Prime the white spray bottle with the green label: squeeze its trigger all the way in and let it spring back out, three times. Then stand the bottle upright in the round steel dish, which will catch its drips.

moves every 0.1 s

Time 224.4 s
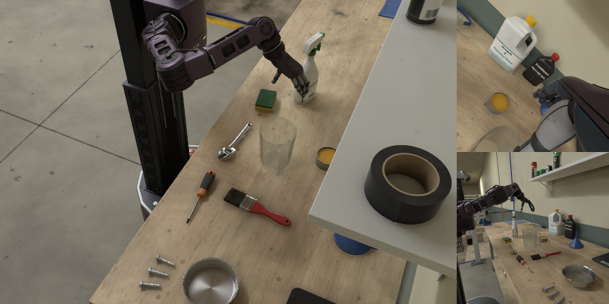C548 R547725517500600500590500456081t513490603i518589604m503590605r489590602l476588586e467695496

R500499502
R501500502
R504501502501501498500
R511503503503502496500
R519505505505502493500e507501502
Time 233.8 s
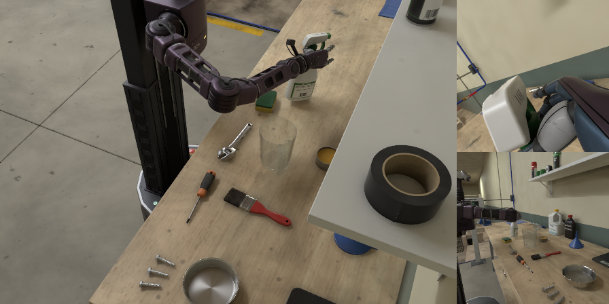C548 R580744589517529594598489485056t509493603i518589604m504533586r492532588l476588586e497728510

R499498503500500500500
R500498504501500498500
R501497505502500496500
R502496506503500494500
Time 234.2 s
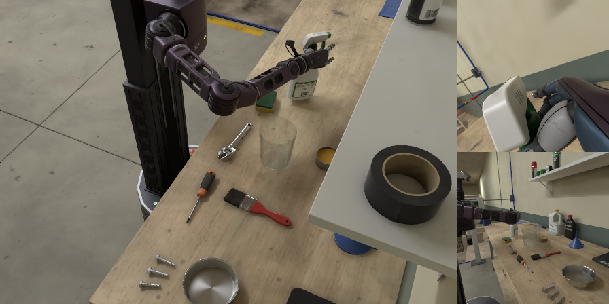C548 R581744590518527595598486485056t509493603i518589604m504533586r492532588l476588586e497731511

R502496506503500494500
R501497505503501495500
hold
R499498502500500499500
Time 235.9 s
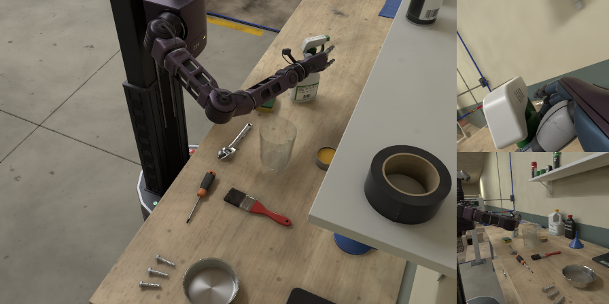C548 R581747589521521595595474484056t512492603i518589604m504533586r492532588l476588586e495742513

R498503502498500503500t501504501m500497496
R496505502497499507500t499500500m500499500
R495505501497499510500t499498500m500502501r500502501
R495504501497499509500t499496499m500504501r499504501
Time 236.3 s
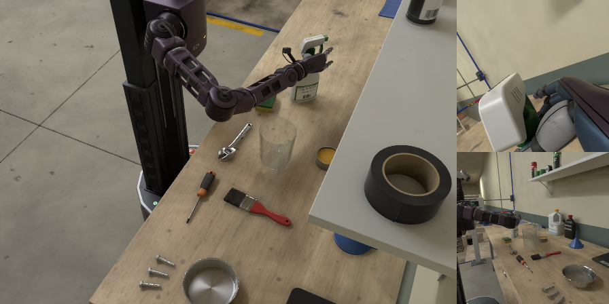C548 R579748589519526595597481486059t512490603i518589604m504533586r492532588l476588586e496737511

R497502502497499506500t499496499m501518510r497518508
R498501502498499504500t500499500m501535516r496531512
Rt501500500m501549516r497543513
Rt501502501m500542509r498533508
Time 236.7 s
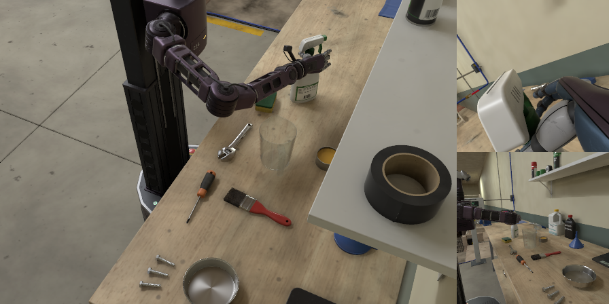C548 R578749589516529594598487487073t512487602i518589604m505556600r488553598l475588585e497732510

R499500501499500501500t501503501i500499500m498524501r501520502l501499501
Rt501503501m498508500r501512499
Rt501503501m499500500r501510499
Rm500499501r501507499
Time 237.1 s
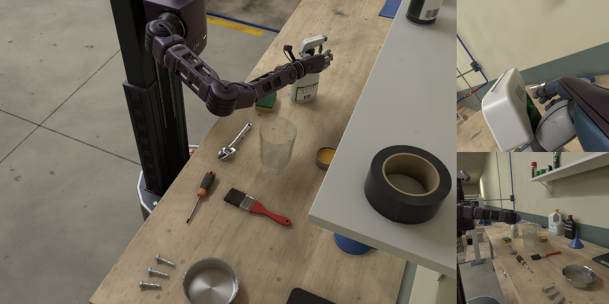C548 R578749589516530594599488487081t513490603i518588604m503589605r488585603l476587586e497731510

Rt500502501r501504499
R498499500500499501500
R495499497501498504500
R494498495501495506500
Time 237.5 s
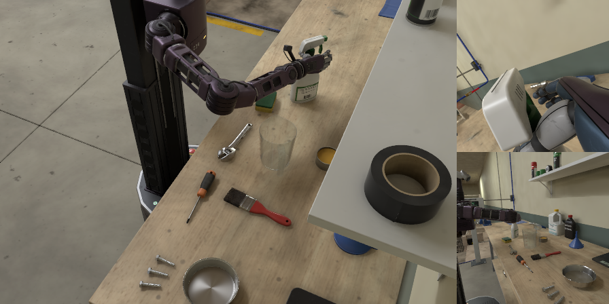C548 R578749589514530594599489488081t512490604i518588604m504588605r489588602l476587586e497729510

R495498494501491506500
R498498495501487504500
R501499498500484501500t500499500
R502499501499483498500
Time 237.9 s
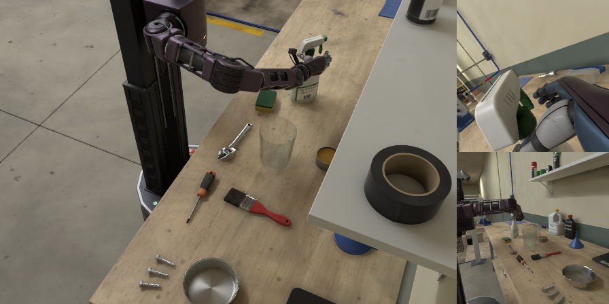C548 R576749586497528596600496505081t513492604i518588604m504588605r489589602l476587586e502711514

R501498503499483497500
R500497504500485498500
R499495504500487498500
R499494504500490498500
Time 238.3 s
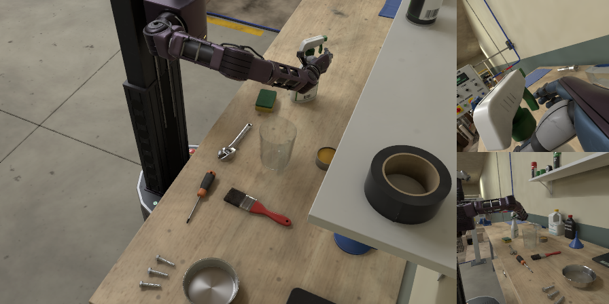C548 R576748587477529593596493526081t513491604i518588604m504588605r489589602l476587586e508708522

R499493503500492499500
R499495503500495499500
R499497502
R499499502500499500500
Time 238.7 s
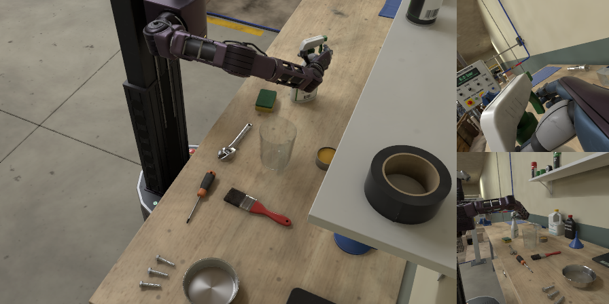C548 R575746587471529591594491533081t513491604i518588604m504588605r489589602l476587586e510707524

hold
hold
Rt500508501i500493501m500494500r500493500l500497502
R499500502500499500500t500515501i500484501m500488500r500487500l500492504
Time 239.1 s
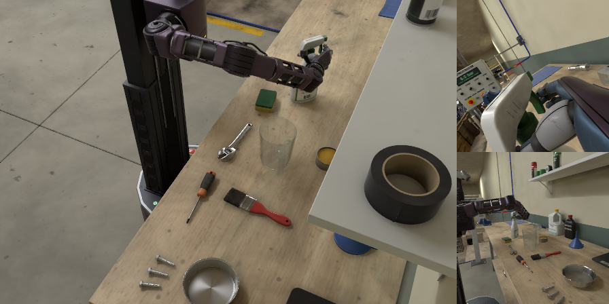C548 R575746587470529591594492534081t513492604i518587605m504587605r489587602l476587586e510707524

R499500503500498500500m500488500r500487500
Rt500510500i500488500m500488500r500488500l501491504
Rt500510499i500502500m500488500r500487500l501491502
Rt500498500m500488500r500488500l500488502
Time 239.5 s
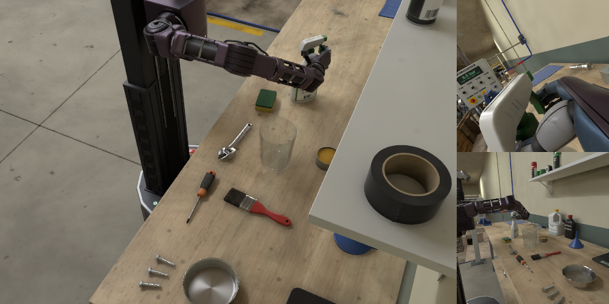C548 R575746588468529590593492536057t513505605i518576605m504573605r489571602l477576591e510708525

Rt500512499i499492500m500498499r500498500l500495500
R499500501t501526497i499483500m500495499
R497500501499499502500t502539491i499478498m500493498
R496500501498500503500t502534492m500491498
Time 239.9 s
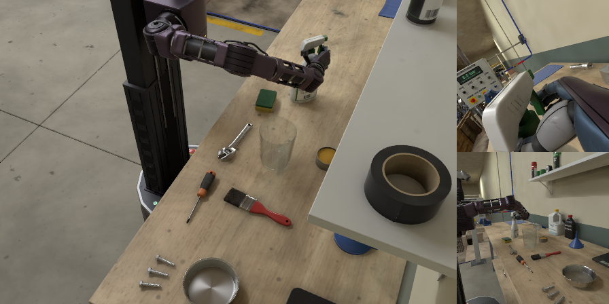C548 R575746588467529590593493536047t514512604i517573605m503570605r489568602l477571591e510707525

R496499502498500504500t501532490i500476496m500489498r500496500l500495500
R496499502498500505500t502528491i501474495m500489498r500493500l500493500
R495500502498500505500t503528491l500493500
R495500501498500504500i500475496
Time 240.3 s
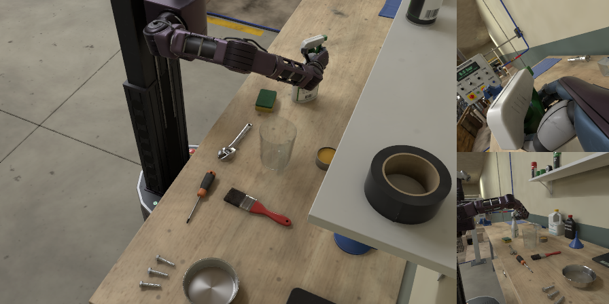C548 R573746588466529589593499536038t512517604i518570605m503566604r489564602l477565591e510705525

R497499500499500503500t504528490i499477496m500492499r500495500l500495500
hold
Rt503523493i499479497m500496500
Rt503516496i499486498m500499500
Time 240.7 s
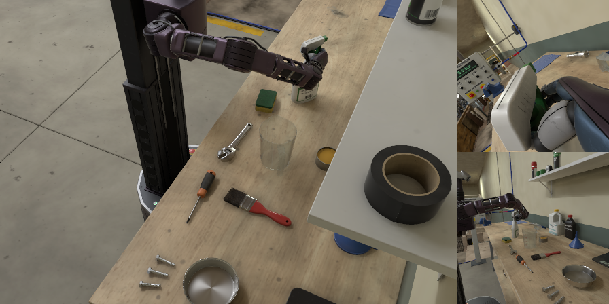C548 R573746588465529589593503536028t512522603i518566604m503558604r489558602l477560591e510704525

hold
Rt503518495i500485498
Rt502515496i500487499m501500500
R499498501t502513497m500501500
Rt502515497i500485498
Rt502513497
Rt503517496i500484498m500498500
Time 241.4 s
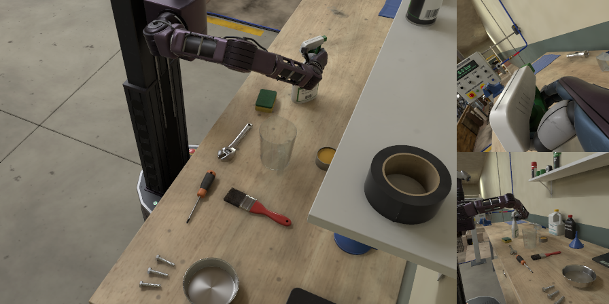C548 R572746588465529589593503536030t512520604i517565605m503559604r489558602l477560591e510704525

R499498501t503520494m500497499
Rt503524493i500483497m500496499
Rt504528490i500480496m500496499
Rt504529489i500479495
hold
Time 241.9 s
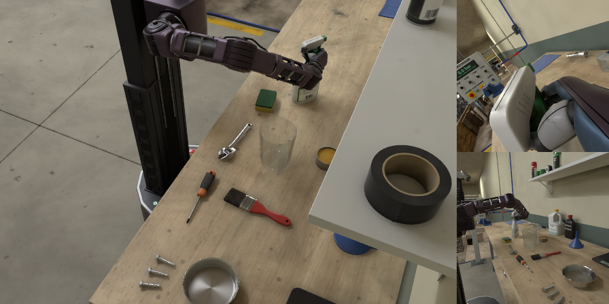C548 R572746588465529589593503536027t512521603i517564605m503557604r489558602l477560591e510704525

hold
hold
hold
Rt502514497i500489499m500499500
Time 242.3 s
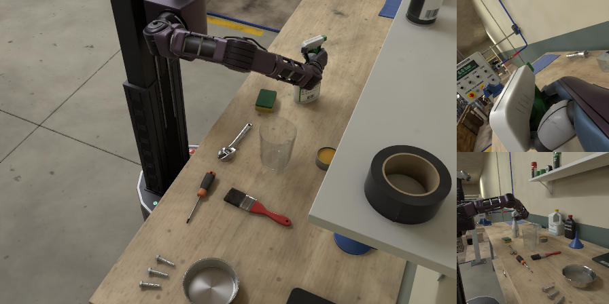C548 R572746588465529589593503536025t512522603i517564604m503556604r489558602l477560591e510704525

R500498501500500498500t500499500i500500501m500501500
R502498502500500496500t500498500i500502500m500503500r500502500l500502500
R503498502501500495500t500497500i500503500m500505500r500505500l500505500
R503499502501500495500t501493500i500508500m500510500r500511500l500513500
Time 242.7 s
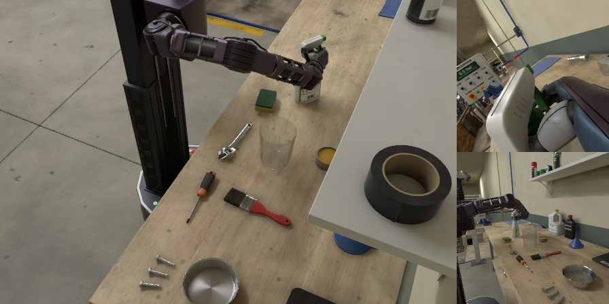C548 R573746588466529589593500536038t511514604i516569605m503561604r489559602l477560591e510705525

R503499502502500495500t502480500i501521499m501524499r500520501l499522497
R503499503502500495500t502478499i502521498m501526499r500520501l500521495
R503500503501500496500t503478498m501523499r500516500
R502500502501500497500t503484495i501504499m500508500r500511499
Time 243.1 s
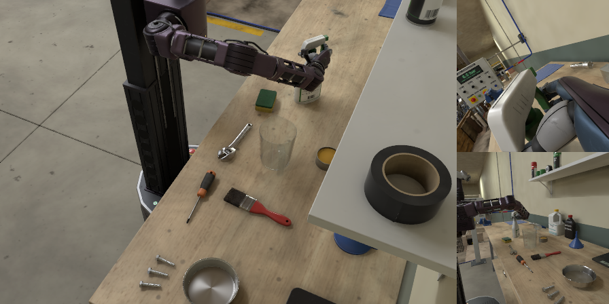C548 R575746588468529590593493536081t512492603i518592603m503589604r489581603l476584588e511707525

Ri500498501m500499501
Rt501498498
Rt501504502i500496502
Rt500506503
